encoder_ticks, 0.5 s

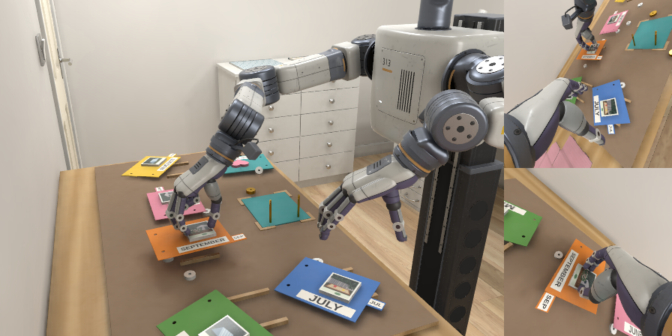R joints 80 0 -85 67 46 -74 69, 657 104 72, 0 3 -100, 100 4 0, 39, tips 15 21 124, 23 73 125, 7 76 125, -11 43 57, -22 41 52. L joints 61 93 -58 123 95 -55 -4, 440 350 147, 1 0 -100, -83 56 0, 96, tips 15 12 123, 21 -106 124, 4 -106 125, -13 -107 122, -28 -104 102. Torso joints 671. Base. Camera 815 876 518, -31 -87 -39, -94 34 -2
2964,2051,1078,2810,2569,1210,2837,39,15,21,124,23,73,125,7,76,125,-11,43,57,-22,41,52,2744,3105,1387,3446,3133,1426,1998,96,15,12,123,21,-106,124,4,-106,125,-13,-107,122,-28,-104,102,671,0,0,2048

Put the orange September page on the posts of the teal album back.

2966,2320,1107,3121,2762,1354,2435,24,16,33,122,23,68,124,6,69,123,-10,43,57,-22,41,52,2745,3104,1388,3447,3133,1424,1999,96,15,12,123,21,-106,124,4,-106,125,-13,-107,122,-28,-104,102,670,0,0,2048
